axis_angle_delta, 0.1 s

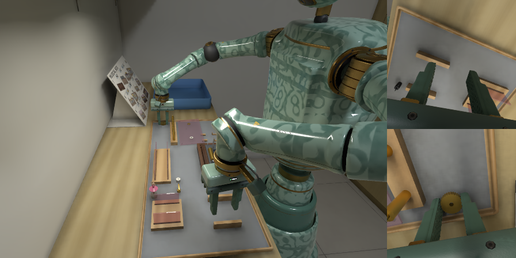R 549 -341 19, 0 0 -100, 100 0 0, 27. L 398 327 137, -1 0 -100, 99 17 -1, 45. Base. Camera 528 703 570, -11 -86 -49, -99 11 3

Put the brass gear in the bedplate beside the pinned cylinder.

right position: 0.0 0.0 0.5; gripper: 1.8
left rotation: -0.28 -0.70 -0.65 0.1
base: 0.0 0.0 0.0
